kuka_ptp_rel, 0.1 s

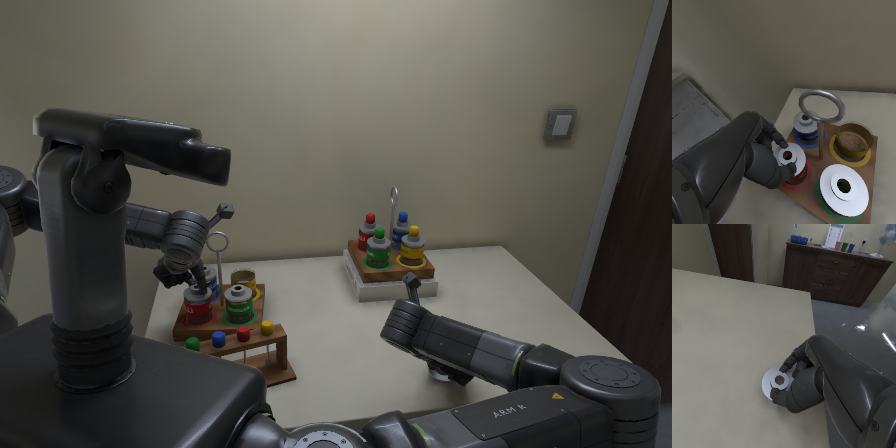R joints 100 55 -105 115 -139 88 -33, 550 -300 26, 45 15 -88, 32 -95 0, 15, tips 15 24 125, 15 64 126, 7 43 74, -10 40 65, -21 39 59. L joints 121 43 -111 119 66 -98 151, 510 226 110, 33 -12 -94, -33 -94 0, 13, tips 14 -26 124, 15 -64 125, 7 -45 63, -10 -43 56, -22 -42 51. Torso joints 201. Base. Camera -221 -315 649, 87 28 -41, 32 -95 3

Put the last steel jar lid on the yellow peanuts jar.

R: GRIP(0.4)
R: SET_thumb({thumb_x 0.1, thumb_y 3.2, thumb_z -1.0})
R: SET_index({index_x 0.2, index_y -2.6, index_z -1.2})
L: PTP_REL {A1 -0.08, A2 0.38, A3 -0.01, A4 0.55, A5 -0.61, A6 0.14, A7 0.52}
L: GRIP(0.0)
